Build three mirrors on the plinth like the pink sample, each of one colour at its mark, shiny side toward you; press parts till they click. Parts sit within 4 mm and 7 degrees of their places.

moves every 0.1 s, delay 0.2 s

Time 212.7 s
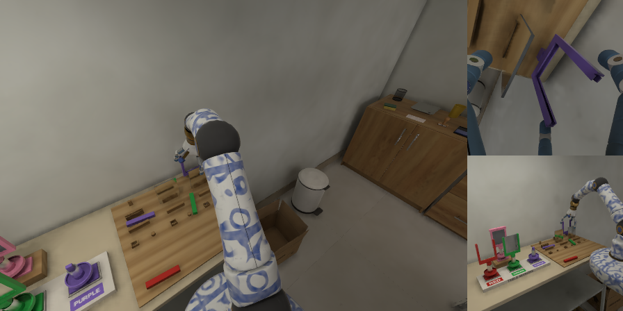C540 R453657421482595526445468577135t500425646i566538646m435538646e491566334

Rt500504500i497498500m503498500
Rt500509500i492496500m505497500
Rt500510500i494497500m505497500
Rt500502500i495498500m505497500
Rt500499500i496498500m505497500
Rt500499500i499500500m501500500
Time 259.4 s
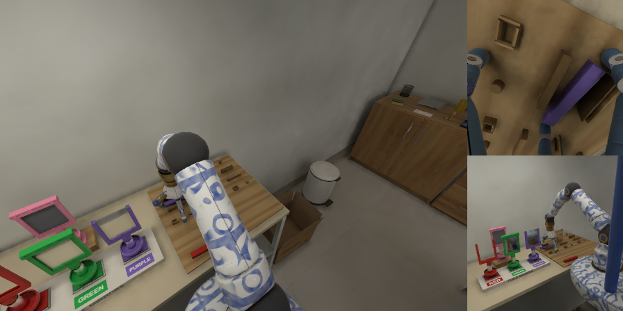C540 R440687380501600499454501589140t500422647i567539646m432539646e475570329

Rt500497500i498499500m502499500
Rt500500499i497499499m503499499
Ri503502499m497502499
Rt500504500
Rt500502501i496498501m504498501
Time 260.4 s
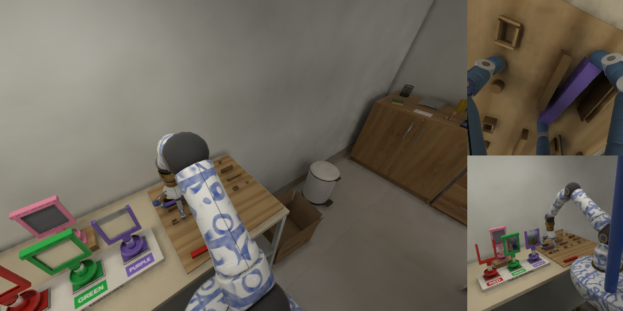C540 R440687380501600499454501589113t500441648i561528647m439529647e475570329

Rt500518500i466485500m534485500
Rt500514500i468486500m532486500
R500499500t500485498i498507499m500505499
R500492500t500479498i498511498m500509498
R500483500t500482498i498512498m501510498
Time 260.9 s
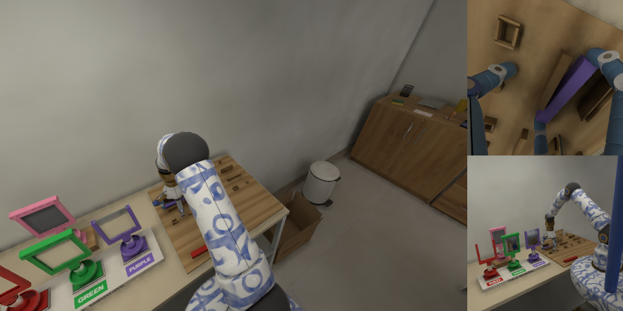C540 R440686380501600499454501589103t500453648i561525648m440524648e475570329

R500472498t500494499i497506499m503507499
R499464497m505505500
R498456493500499500500i496501500m506504500
R496452489i495499501m506502501
R494452484m507499501
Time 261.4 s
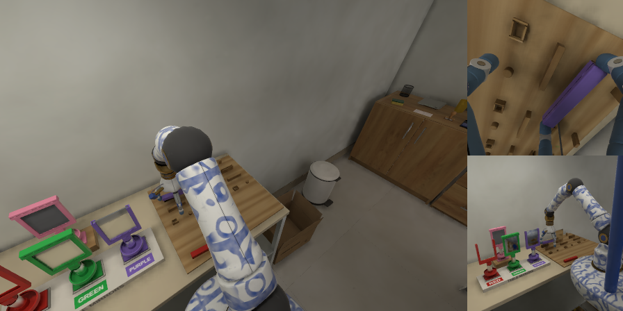C540 R439673379500600499454501589126t500432646i562538645m438537645e477565325

R491454480499499500500i494497502m507498502
R489457476499498500500i493497502m507496502
R488458473500497499500i492496502m508496502
R486461470500497499500m508496502
R484463467499498500500i491496502m508496502
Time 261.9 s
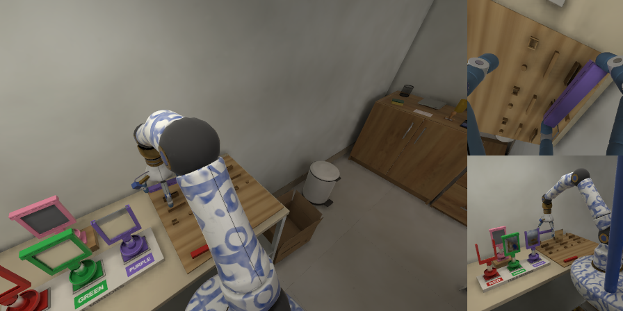C540 R435648369500600500452500588125t500432646i562537645m439537645e482553313

R484466465499498500500m509496502
R484469464499497499500i490497502m509496502
R482472462499497499500i490497502m510497502
R481474460500497500500i489498502m510497502
R482477460500497500500i489498502m511498502
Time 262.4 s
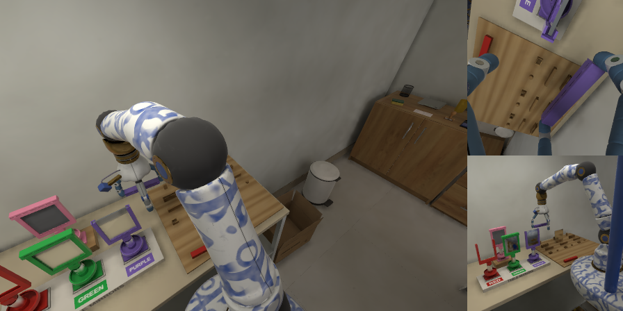C540 R426629350501600499447501585123t500432646i561534646m439534646e485545300

R483482462499497500500i488498502
R485490468499497500500m512498502
R488498474
R493505483i487498501
R496509491499499500500m513498501
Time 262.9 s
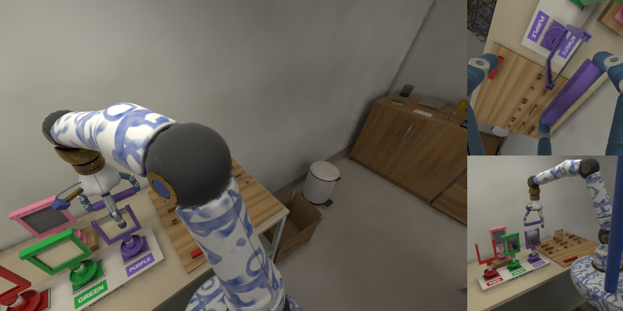C540 R417620330501600500443501582122t500432646i561534646m439534646e487542291

R498507497i486498501
Rm514498501
Rm515498501
Ri485499502
R500501500
R499503498m516498502
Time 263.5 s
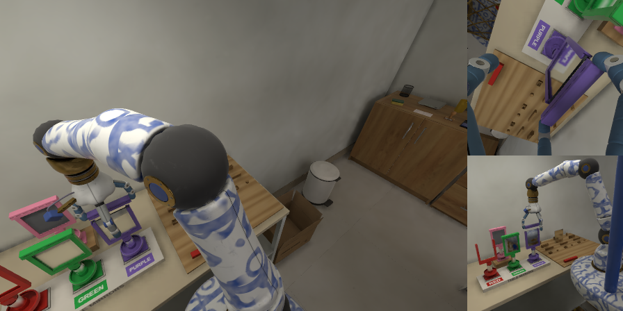C540 R415622326501600499442501582122t500432646i561534646m439534646e486542290

R497505496499500500500i484498502
R497506496498500500500i483498502
R498506497m517498502
R500505499
R500505500i482497502
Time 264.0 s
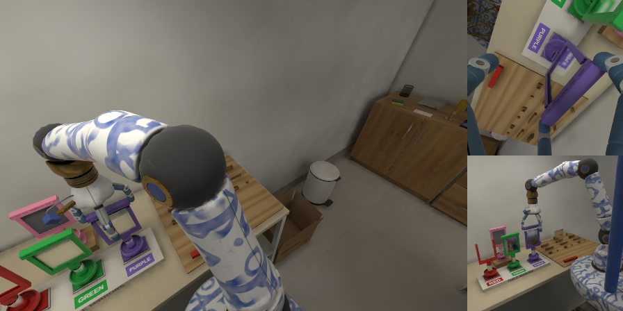C540 R415624325501600497442503582122t500432646i561535646m439534646e485543291

R500505500m518498502
R500505500
R500505500i481496502m519498502
R500505500
R500503500i480496502m520498502
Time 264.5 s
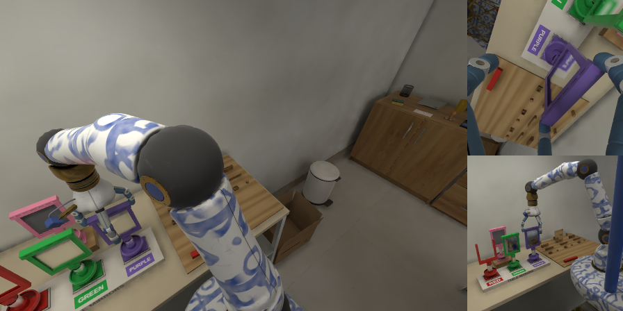C540 R414628325501600497442503582123t500432646i561535646m439534646e484543291

R500501500m520497502
hold
Ri480496501m521497502
Ri479496501
Rm522497502
Rt500496500i482498502m519498503
Rt500491500i488501504m514501504
Rt500490500i491503505m511503505
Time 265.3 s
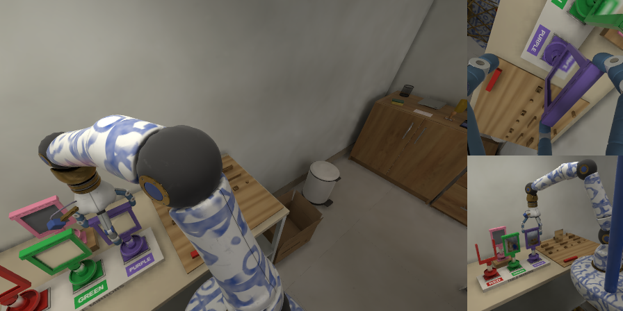C540 R414629325501600497442503582122t500432646i560534646m439535646e484543291

Rt500493500i492503504m510503504
Ri493502503m508502503
Ri494501502m507501502
Ri495501502m505501502
Ri496500501m504500501
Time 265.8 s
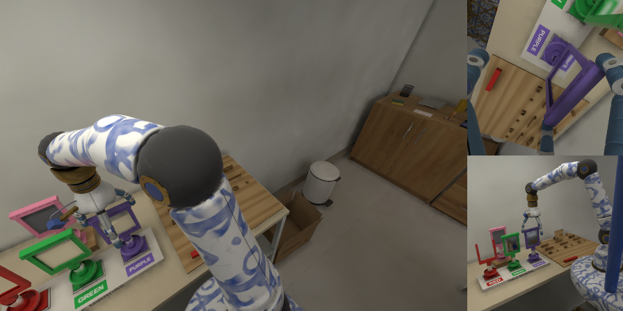C540 R414629325500600498442502582134t500421646i562539649m439540649e484543291

Ri497500501m503500501
Ri498500500m503500501
Ri500499500m501500500
Ri501499499m501499500
Ri502499499m500499499
Ri502499499m498499499
Ri503500499m497499499
Ri504500499m496499499
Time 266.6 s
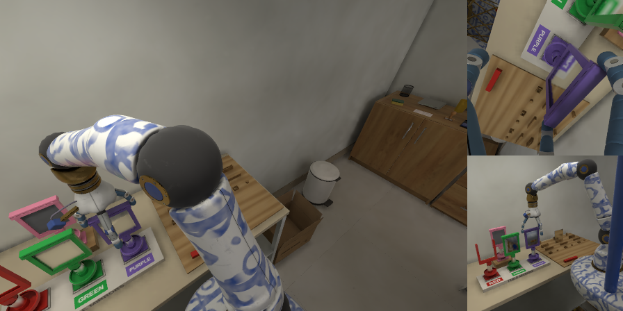C540 R414629325501600497442503582136t500421646i564539648m437540648e484543291

Rm496500499
hold
hold
R501495500
R501490500
R500488500
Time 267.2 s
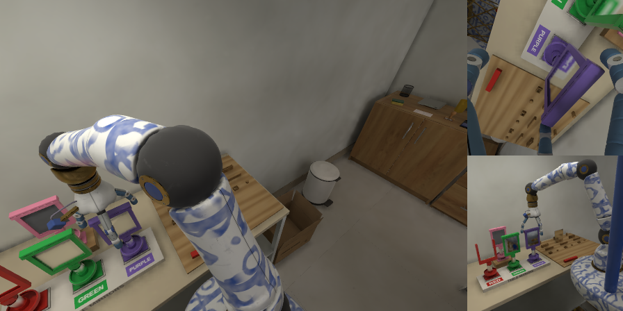C540 R414629325501600497442503582141t500421646i568539647m433539647e484543291

R500488501t500504500i499499499m501499499
R499492501t500510500i494497499m506496499
R499496501501500500500t500513500i490495499m509494499
R499498501t500510500i490494500m510494500
R500499501t500506500i489494500m511494500
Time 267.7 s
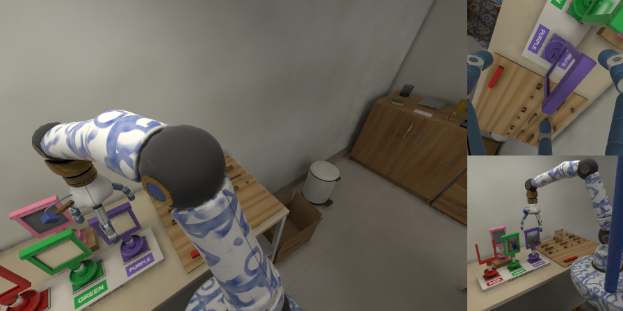C540 R414624325501600497442503582130t500428647i564537647m436537647e485543291

R500500502t500504500i489494500m511494500
Rt500504500i491495500m509495500
R499501501501500501500t500506500i496497500m505497500
Rt500507500i497498500m503498500
Rt500499500i496498500m504498500
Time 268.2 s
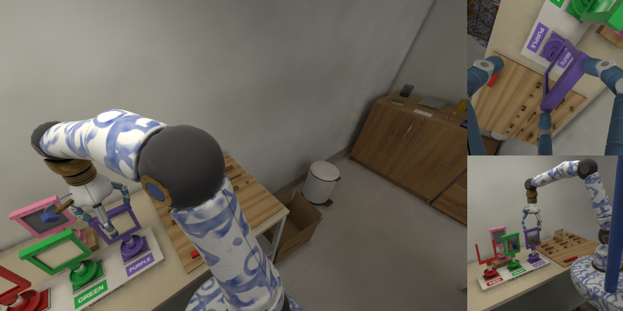C540 R414623326500600498442502582100t500438647i549528646m451528646e485543291

R500500501t500506500i486492499m514492499
Rt500502500i499500500m500500501
R500500501t500506500i497498500m502498500
R499501501t500501500i507504500m493504500
R499501501501501500500t500501500
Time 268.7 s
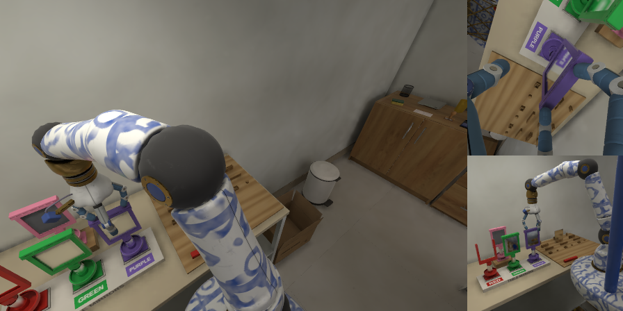C540 R414624326500600499442501582085t500445647i541524646m459524647e485543291

Ri504502500
hold
R500501500
hold
hold
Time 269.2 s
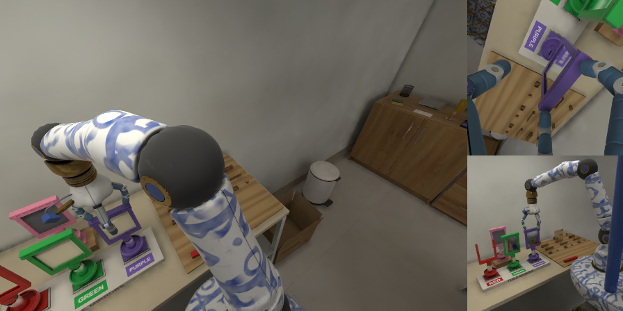C540 R413624326500600500443500582091t500446647i546527646m454527646e485543291

R500501500
R500502500
R500503500
R501505500
R501507500
R500510501m500500501
